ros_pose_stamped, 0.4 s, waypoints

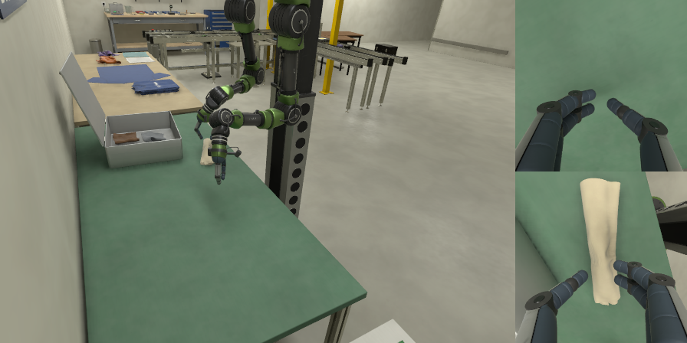R 302 -147 97, 0 0 -100, -93 37 0, 36, tips 0 -28 146, 12 26 147, -12 26 147. L 419 332 137, 0 0 -100, 50 87 0, 16, tips 0 17 146, 12 -16 147, -12 -16 147. Base. Camera 812 1345 817, -42 -75 -51, -88 46 4
right_pose: {position: {x: 0.3016, y: -0.1470, z: 0.0968}, orientation: {x: -0.561, y: 0.828, z: 0.000, w: 0.000}}
right_gripper: {position: 0.0364}
right_thumb: {thumb_x: 0.0000, thumb_y: -0.0276, thumb_z: 0.1459}
right_index: {index_x: 0.0115, index_y: 0.0258, index_z: 0.1468}
right_middle: {middle_x: -0.0115, middle_y: 0.0259, middle_z: 0.1468}
left_pose: {position: {x: 0.4189, y: 0.3322, z: 0.1369}, orientation: {x: 0.258, y: 0.966, z: 0.001, w: 0.001}}
left_gripper: {position: 0.0161}
left_thumb: {thumb_x: 0.0000, thumb_y: 0.0171, thumb_z: 0.1456}
left_index: {index_x: 0.0115, index_y: -0.0159, index_z: 0.1466}
left_middle: {middle_x: -0.0115, middle_y: -0.0162, middle_z: 0.1469}
base: {forward: 0.0000, left: 0.0000, turn_left: 0.000}

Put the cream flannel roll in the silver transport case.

right_pose: {position: {x: 0.3013, y: -0.1427, z: 0.0148}, orientation: {x: -0.554, y: 0.832, z: 0.007, w: -0.006}}
right_gripper: {position: 0.0697}
right_thumb: {thumb_x: 0.0000, thumb_y: -0.0440, thumb_z: 0.1458}
right_index: {index_x: 0.0115, index_y: 0.0430, index_z: 0.1466}
right_middle: {middle_x: -0.0115, middle_y: 0.0431, middle_z: 0.1465}
left_pose: {position: {x: 0.4189, y: 0.3322, z: 0.1368}, orientation: {x: 0.258, y: 0.966, z: 0.001, w: 0.000}}
left_thumb: {thumb_x: 0.0000, thumb_y: 0.0173, thumb_z: 0.1459}
left_index: {index_x: 0.0115, index_y: -0.0163, index_z: 0.1470}
left_middle: {middle_x: -0.0115, middle_y: -0.0158, middle_z: 0.1470}
base: {forward: 0.0000, left: 0.0001, turn_left: 0.000}
